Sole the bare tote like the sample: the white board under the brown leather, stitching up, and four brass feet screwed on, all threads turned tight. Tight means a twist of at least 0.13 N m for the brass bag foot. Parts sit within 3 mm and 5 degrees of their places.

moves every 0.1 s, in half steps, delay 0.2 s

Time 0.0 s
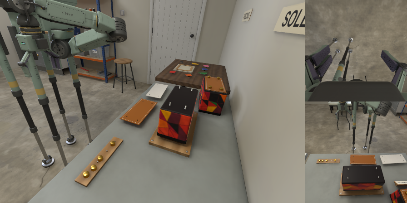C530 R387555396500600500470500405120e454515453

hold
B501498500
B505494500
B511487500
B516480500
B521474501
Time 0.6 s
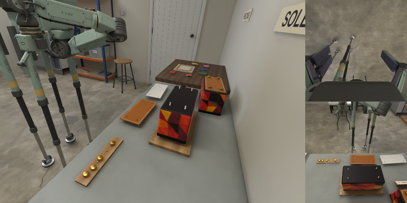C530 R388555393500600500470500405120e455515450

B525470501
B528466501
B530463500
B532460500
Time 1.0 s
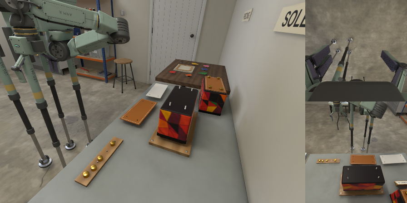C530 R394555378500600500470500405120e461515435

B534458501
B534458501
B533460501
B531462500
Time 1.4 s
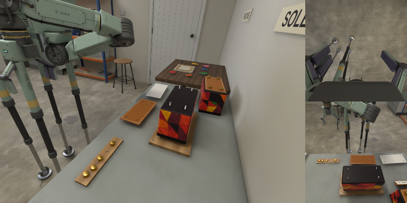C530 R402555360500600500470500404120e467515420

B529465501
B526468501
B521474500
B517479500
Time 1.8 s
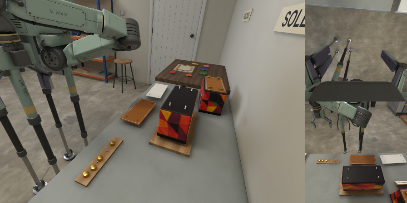C530 R410556340500600500471500404120e476515400

B512485500
B507491500
hold
hold
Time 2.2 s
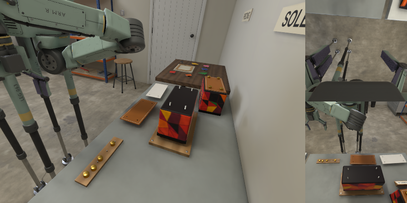C530 R414556330500600500471500404120e480515388

hold
hold
hold
hold
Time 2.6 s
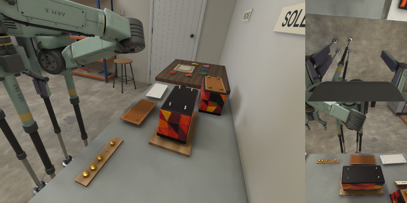C530 R414555331500600500471500404120e480515388

R512502516500488500500
R527506535500478500500
R542510557500474500500
R553512571500472500500
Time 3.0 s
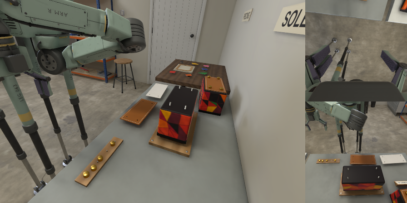C530 R416556334500600500478500402120e482515393

R560514581500472500500e503504637
R565514585500472500500e489502649
R563514586502474499500e476504647
R563514586503474501500e463508648
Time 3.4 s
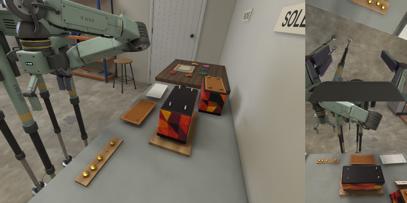C530 R427559348500600499497499400120e483517413

R563514586503472501500e447506648
R566514587502472499500e430504644
R566514587502474499500e413496638
R565514585502474499500e410504621
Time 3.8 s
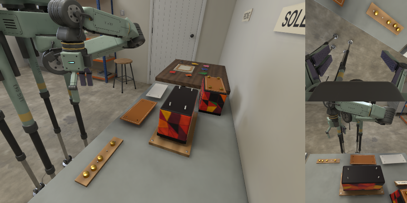C530 R441562367499600500517500401120e476519445

R565514585502472499500e405502603
R566516587502472499500e407510588
R566514587502472499500e407504574
R565514585502474499500e410498561
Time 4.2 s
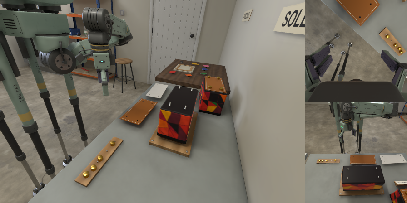C530 R455565386499600500537500407120e456521472

R565514585502474499500e425506546
R566514587501472497500e435514535
R568516586501472497500e433490527
R566514587502472499500e444484519
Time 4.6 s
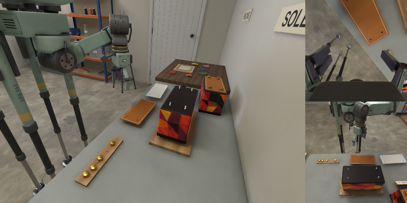C530 R469568404499600500554500416120e438523486

R567514588502472499500e460498514
R567514584502474499500
R568516586502472499500
R568514586502472499500
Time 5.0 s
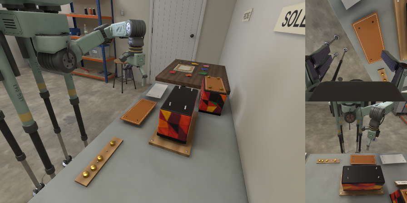C530 R482571423499600499570500429120e425523491

R569514587502472499500
R567516584502474499500
R567518584503472498500
R566522582502472496500
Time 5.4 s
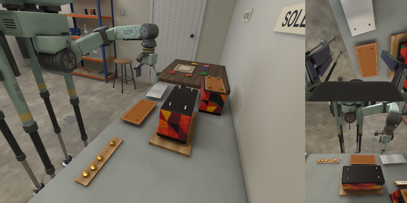C530 R498575444499600499585501447120e423526493

R557532571501472497500
R544542553502474499500
R528542528502482499500
R512536509502490499500
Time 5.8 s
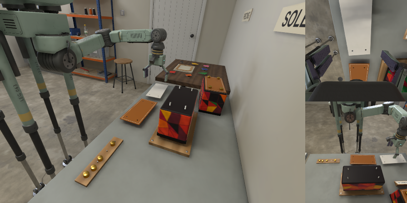C530 R509581459499600499594500465120e426530492

R504522500
hold
hold
hold
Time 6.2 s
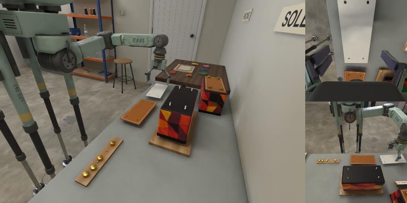C530 R511586461500600500595500469120e427532492

hold
R501514506
R503530512500500500496
R504542514
R504544511502500499494
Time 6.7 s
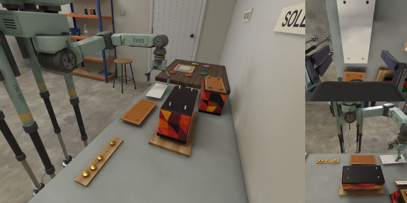C530 R511588461500600500595500469120e427533493

R502538508
R500532504
R500524500
R500516500
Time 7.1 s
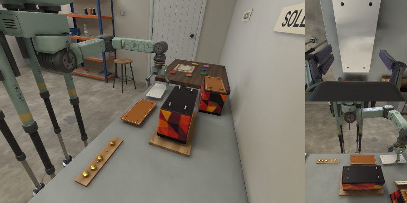C530 R512597464500600500595500469113e426537493

R500508500
R500502500500500500497
R500500500500500500476
hold
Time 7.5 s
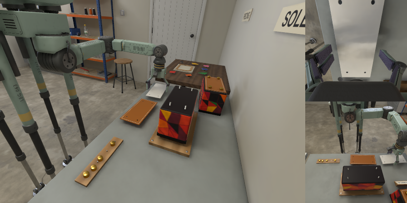C530 R512600464500600501595500469113e426538493

hold
hold
hold
hold
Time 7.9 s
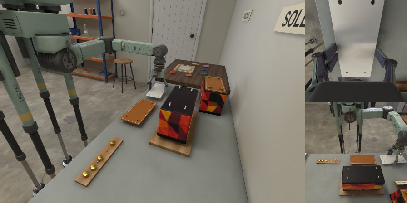C530 R512600464500600501595500469094e426538493

R500500500500500500494
hold
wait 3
R499480498
R500458496500502500500
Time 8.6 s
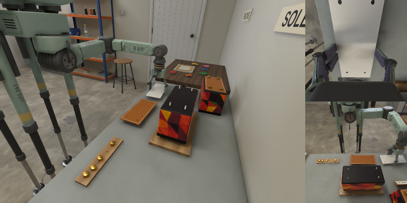C530 R512600464500600501595500469093e426538493

R500436479
R497426458
R494428437500502500500
R493434423
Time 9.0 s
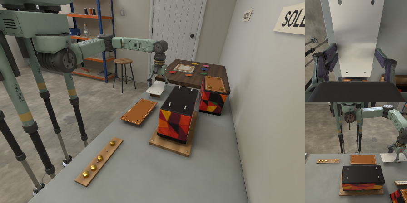C530 R512590460500600501595500468093e427532492

R492440414
R492444410
R492448410498502501500
R491448408
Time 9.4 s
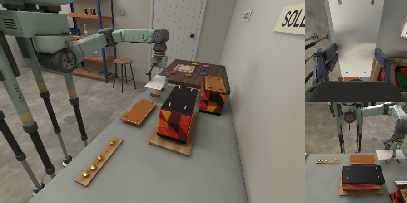C530 R510577446501600501595500468093e431526489

R492452410
R493454407500502500500
R491456404
R491462404
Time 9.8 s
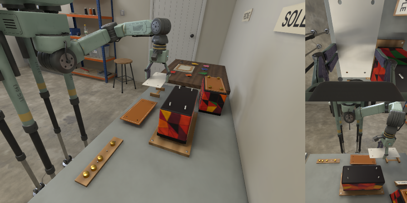C530 R508565424500600501594500467093e442517481

R493468403498502501500
R493474403
R492482406
R491488420
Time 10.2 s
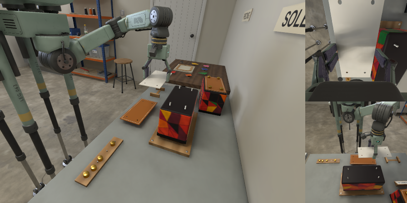C530 R507558406500600501594500466093e450512474

R495492443499502498500
R496496461
R498498480
hold
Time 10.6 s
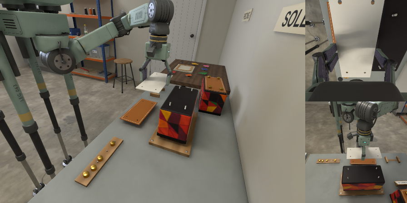C530 R505555388500600501594500465093e458508464

hold
hold
hold
hold
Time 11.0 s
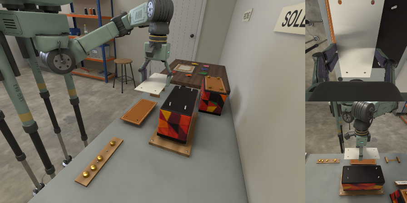C530 R505555386501600500594500465093e459507463

R500500500
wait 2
R519500493
R542500485
R567500473
R583500468500500500500
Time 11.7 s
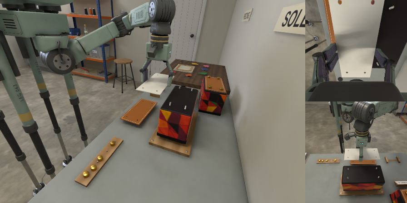C530 R509555384500600500593500465093e461508460

R585502467
R575508471
R559516478
R542524485
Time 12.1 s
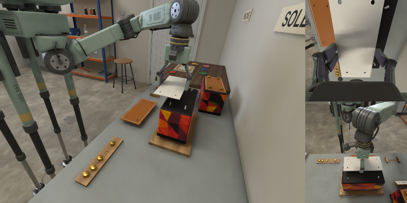C530 R526555378499600500593501465093e471510447

R523526492
R508522498
R500512500
hold
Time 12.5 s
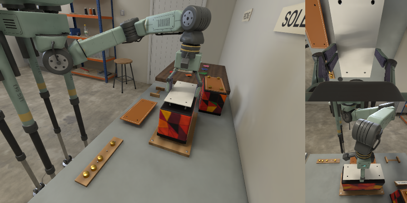C530 R532560376500600500593500464093e474512444

R500500500
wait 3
R500502500
R500504500
R500508500
